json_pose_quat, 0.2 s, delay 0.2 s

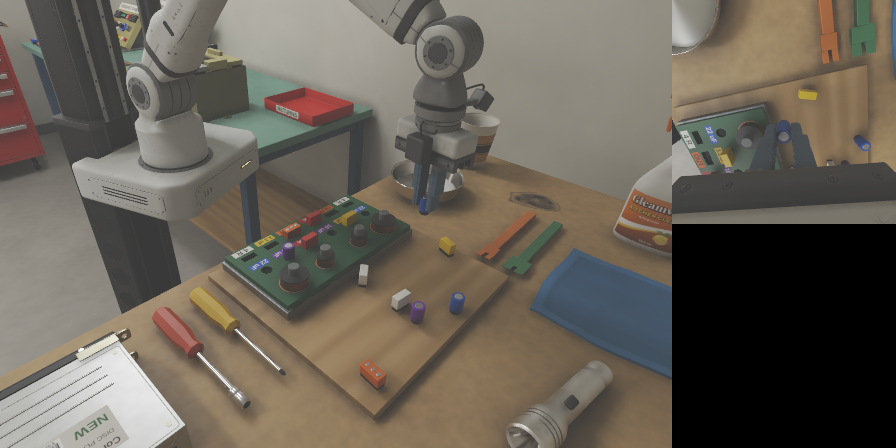R 659 -119 106, 1 0 -100, 88 -48 1, 16. Camera 743 -713 443, -30 77 -55, 92 38 2
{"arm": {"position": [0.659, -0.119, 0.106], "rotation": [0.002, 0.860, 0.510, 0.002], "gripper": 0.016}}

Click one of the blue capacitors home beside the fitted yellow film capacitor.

{"arm": {"position": [0.572, -0.096, 0.098], "rotation": [0.001, 0.886, 0.463, 0.001], "gripper": 0.000}}
